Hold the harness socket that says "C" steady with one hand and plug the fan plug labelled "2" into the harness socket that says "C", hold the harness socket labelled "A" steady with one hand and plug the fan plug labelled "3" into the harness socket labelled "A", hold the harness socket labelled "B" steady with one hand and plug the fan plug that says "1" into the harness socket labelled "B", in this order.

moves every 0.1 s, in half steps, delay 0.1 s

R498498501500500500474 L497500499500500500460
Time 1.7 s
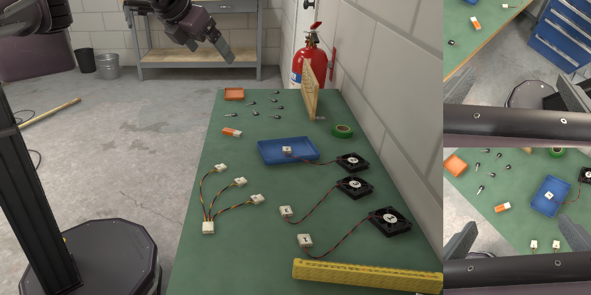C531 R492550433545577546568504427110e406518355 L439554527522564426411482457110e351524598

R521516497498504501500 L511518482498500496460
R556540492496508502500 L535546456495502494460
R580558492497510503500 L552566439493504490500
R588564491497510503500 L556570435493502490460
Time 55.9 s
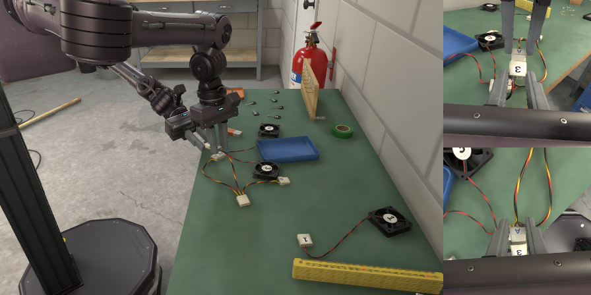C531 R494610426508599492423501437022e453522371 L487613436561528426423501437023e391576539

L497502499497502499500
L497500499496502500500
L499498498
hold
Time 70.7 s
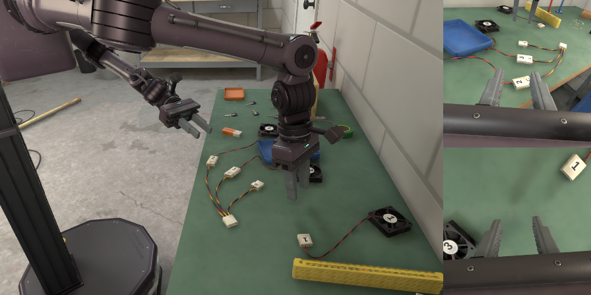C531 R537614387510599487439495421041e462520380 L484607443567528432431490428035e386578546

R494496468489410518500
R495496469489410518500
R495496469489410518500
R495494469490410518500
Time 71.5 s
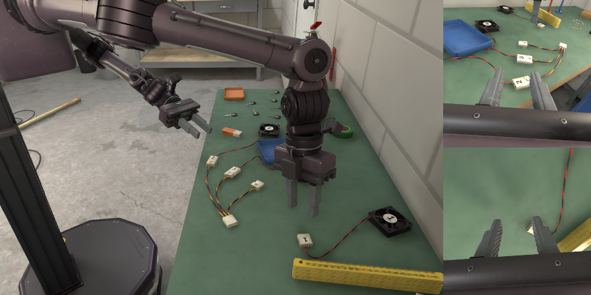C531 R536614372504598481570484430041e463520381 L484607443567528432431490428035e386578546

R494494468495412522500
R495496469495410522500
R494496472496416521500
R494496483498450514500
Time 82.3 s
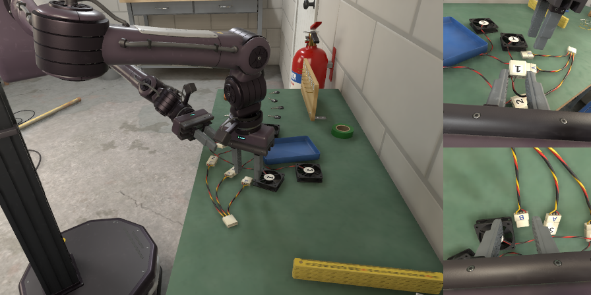C531 R511614405504600507414500551040e445525366 L494611433568530433433489427023e395573533

R494498501
R494498501
hold
hold
R487512491500492500494
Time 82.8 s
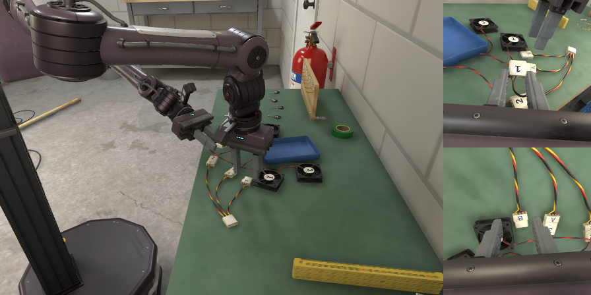C531 R510613405504600507414500551040e445525366 L494611433568530433433489427023e395573533

R479526483498484501500
R483528488498488501500
R492524497499494498500
R499518507
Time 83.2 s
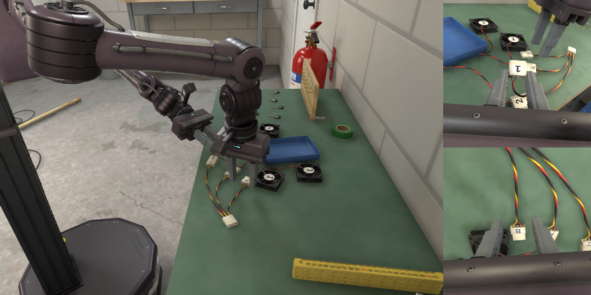C531 R508618402503600507410500544040e444526365 L494611433568530433433489427023e395573533

R501510513
R505504515
R506500517
R503498512
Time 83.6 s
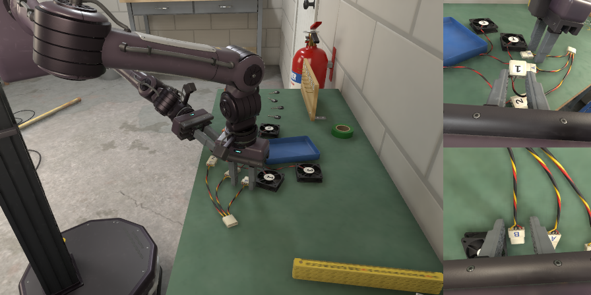C531 R508622405503600506410500544034e446525366 L494611433568530433433489427023e395573533

hold
hold
R497496499500500500466
hold
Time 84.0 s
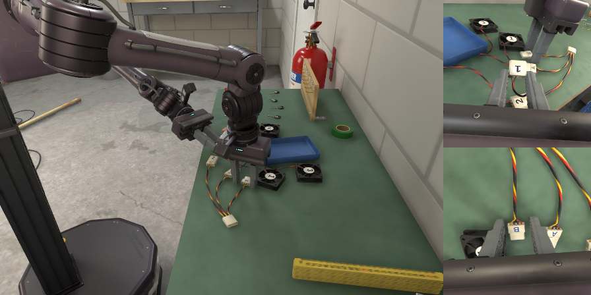C531 R509622406503600506410500544034e447524367 L494611433568530433433489427023e395573533

R496498502
R496498502
hold
hold
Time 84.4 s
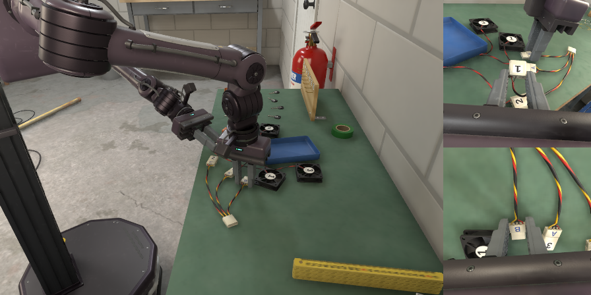C531 R509621406503600507410500544022e447524367 L494611433568530433433489427023e395573533

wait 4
R500498500
hold
hold
hold
R494474505500496500500
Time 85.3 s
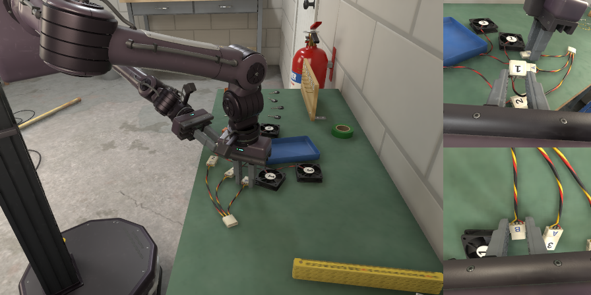C531 R509621406503600506410500544022e447524367 L494611433568530433433489427023e395573533

R488452512498486501500 L495498502500498500500
R481458526492460501500 L487500506497496503500
R475474542486434504500 L479500512497494508500
R473484552484420507500 L470502520497490512500
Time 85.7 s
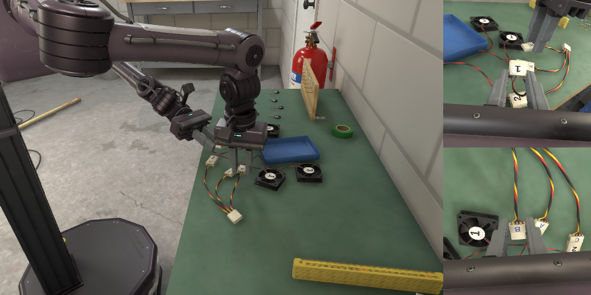C531 R507614410501600503403501523022e447524367 L492612433568531434434487426023e394574534

R471488553485414511500 L464504523495490513500
R471486553488412512500 L475502513495494509500
R471486553489412514500
R473488552489414518500e555478559
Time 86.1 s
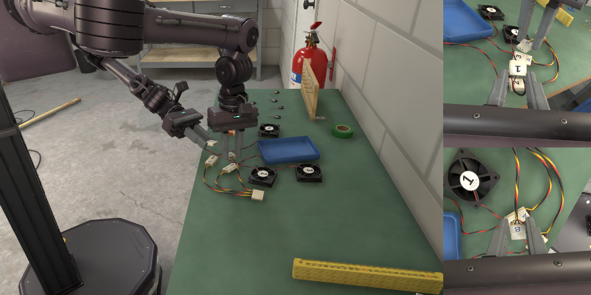C531 R501611422495599491410492458022e457521375 L487612437570535437440480423023e390577539

R474490549489420520500e553468564
R483492530494452511500e531476539
R493494510499484503500e508488514 L496498502
Re502498504
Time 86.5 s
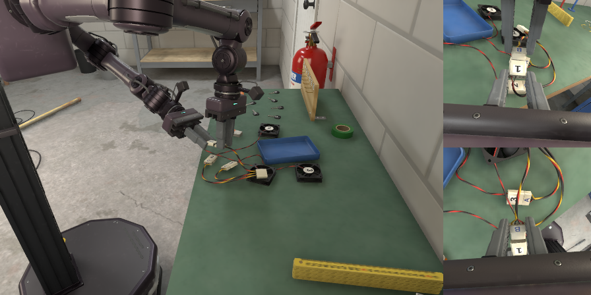C531 R497610430491598481441480422022e467515386 L487612437569535437440480423023e390577539

hold
hold
hold
hold
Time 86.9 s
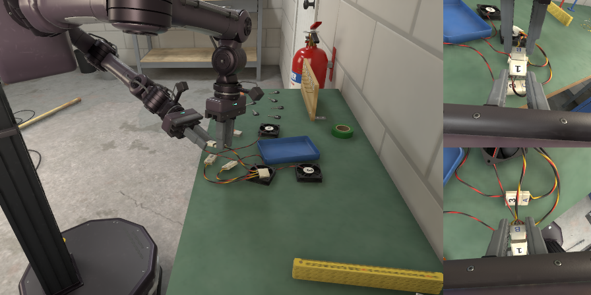C531 R497610430491598482440480422022e466515386 L487612437569535437440480423023e390578539

R496498502
R497498503
hold
hold
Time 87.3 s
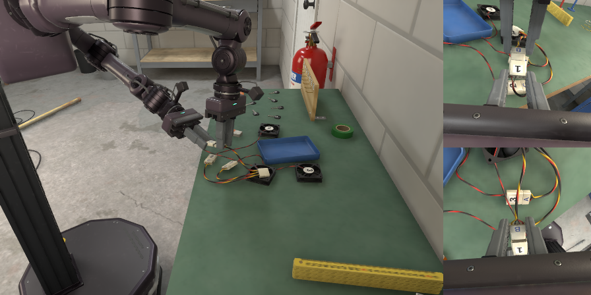C531 R497610430491598482440480422022e467515386 L487613437570535437440480423023e390578539

hold
L498500501
hold
L498500501
L499498498
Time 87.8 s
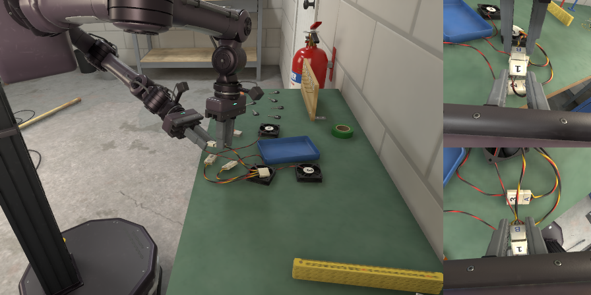C531 R497610430491598482440480422022e467515386 L487613437569535437440480423023e390578539

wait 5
R497498499
hold
hold
hold
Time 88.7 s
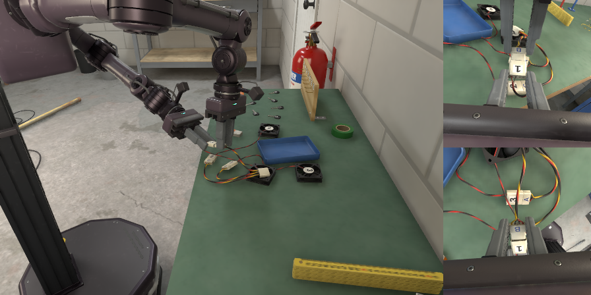C531 R497610430491598482440480422022e467515386 L488613437569535437440480423023e390578538

L498498501
L500498500
L499498498
L499498498
R496498500 L501498497
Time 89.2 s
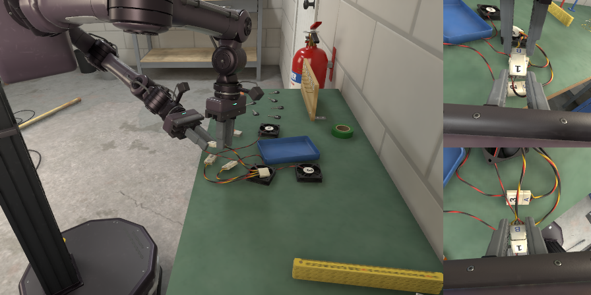C531 R497610430491598482440480422022e467515386 L488613436569535437440480423023e391578538

hold
hold
hold
R495498502501500502500 L504494498
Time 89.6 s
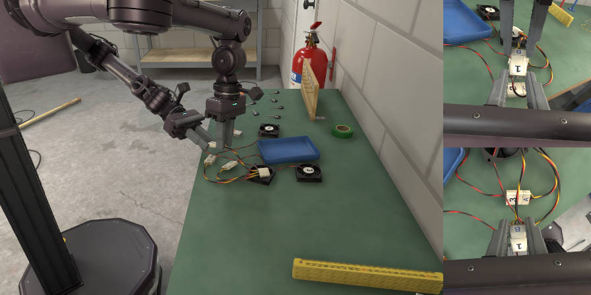C531 R497610430491598482440480422022e467515386 L488613436569535437440480423023e391577537

R493498503 L506490495
R489500505502504504500 L506488493497496499500
R485500507 L507484490
R487500506502496505500 L507482490498502495500
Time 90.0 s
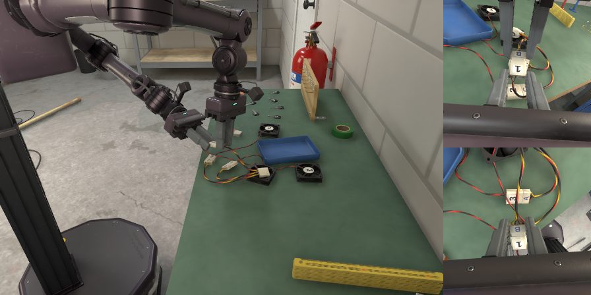C531 R497610430490598482439480423022e467515386 L489612435570535438441479422023e391577537

R486502508503490507500 L509482491497508493500
R486504508503500503500 L508484490496502495500
R487502506503508501500 L508484490497492499500
R486502504502502504500 L509482487497498497500
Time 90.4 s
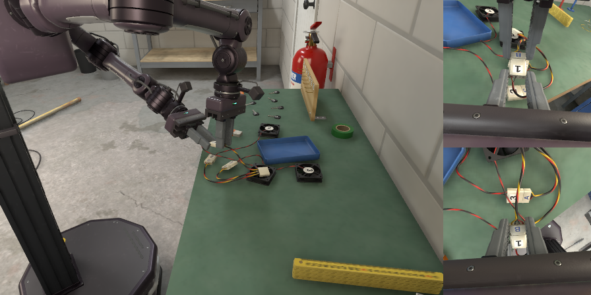C531 R497610431490598482440480423022e467516386 L490612435570535438441480422023e392577536

R487504506502492505500 L509484487495508494500
R486504508504498505500 L510484489496502495500
R485502507503508503500 L510484489497492497500
R483502506502502504500 L509484487497498497500
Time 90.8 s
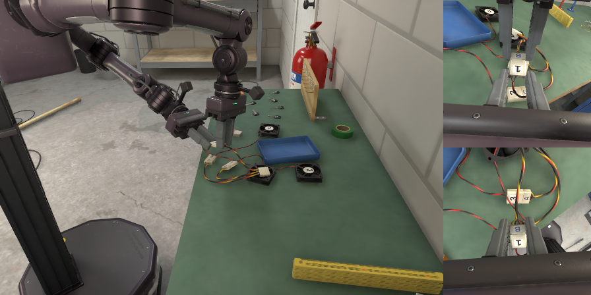C531 R497610430490598482440480422022e467516386 L490612435569535437440479423023e392576536

R485504507502492505500 L510484489498508495500
L511484491
R486504508504502505500 L508484490497498497500
L508484488497496497500
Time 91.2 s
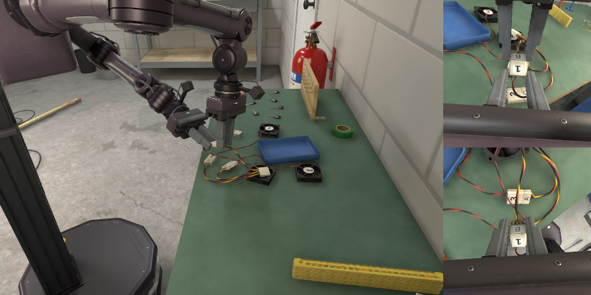C531 R497610431490598482442479421022e467516386 L490612435568535436438480424023e393576536

hold
hold
hold
R484504507502504504500 L508484490496496495500
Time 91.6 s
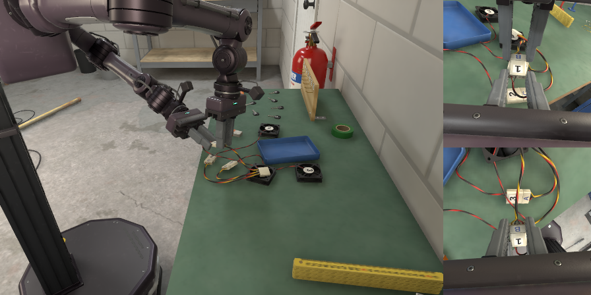C531 R497610430490598482441480422022e467516386 L490612435569535437440480423023e393576536

R482504508502506504500 L508482488496494495500
R484504507504498505500 L509482487496502495500
R484504507505492506500 L510482489495510494500
R486504508 L510484489496504495500
